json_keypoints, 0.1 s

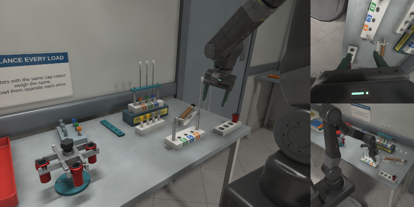R 439 -104 178, 23 -10 -97, 83 53 15, 68. Camera -81 495 443, 80 -49 -36, -51 -86 3
{"arm": {"points": [411.6, -92.2, 294.1, 402.6, -127.2, 171.5, 476.0, -80.1, 184.3]}}

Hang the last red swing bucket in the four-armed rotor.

{"arm": {"points": [424.5, -139.7, 283.9, 407.6, -178.9, 163.4, 486.4, -140.6, 172.0]}}
